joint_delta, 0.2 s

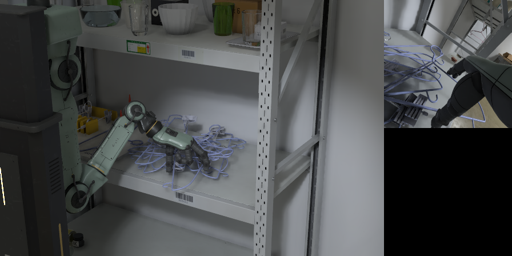R joints 18 -4 137 -39 -97 47, 427 -245 60, 15 -18 -97, 16 -96 21, 115, tips 19 -12 148, 31 122 150, 8 125 150, -13 48 80. Torso joints 497. Base. Camera -1274 -1101 901, 84 41 -35, 44 -90 -1

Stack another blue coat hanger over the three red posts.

R500500500500500500487t500509501i500496500m500496500r500500499 B500500500
